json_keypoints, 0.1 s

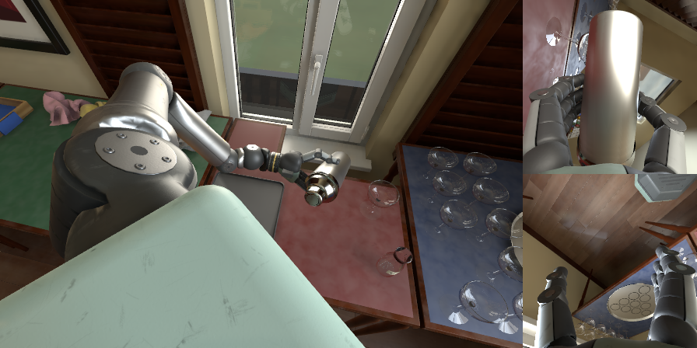R 426 -540 1081, 0 0 -100, 0 100 0, 126, tips 0 -75 145, 23 74 147, 0 74 147, -23 74 147. L 512 267 920, 59 -80 -1, 26 18 95, 69, tips 0 45 145, 23 -41 147, 0 -42 146, -23 -42 146. Base. Head 52 53. Camera 102 59 1484, 37 47 -80, 79 -62 0
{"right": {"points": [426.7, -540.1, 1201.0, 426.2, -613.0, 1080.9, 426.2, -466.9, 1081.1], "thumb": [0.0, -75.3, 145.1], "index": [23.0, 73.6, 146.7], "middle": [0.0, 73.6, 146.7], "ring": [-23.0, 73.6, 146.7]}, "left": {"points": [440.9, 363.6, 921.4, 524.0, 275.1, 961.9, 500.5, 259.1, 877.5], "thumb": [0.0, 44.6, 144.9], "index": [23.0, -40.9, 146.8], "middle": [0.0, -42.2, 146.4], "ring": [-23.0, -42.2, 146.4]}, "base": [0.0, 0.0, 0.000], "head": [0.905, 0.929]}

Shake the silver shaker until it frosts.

{"right": {"points": [423.5, -540.6, 1202.2, 423.1, -613.5, 1082.1, 423.2, -467.4, 1082.3]}, "left": {"points": [449.2, 368.4, 921.6, 533.0, 280.2, 953.0, 513.8, 268.1, 882.1], "thumb": [0.0, 17.3, 140.1], "index": [23.0, -23.9, 144.7], "middle": [0.0, -26.1, 144.6], "ring": [-23.0, -26.5, 144.6]}, "base": [0.6, 0.1, 0.000]}
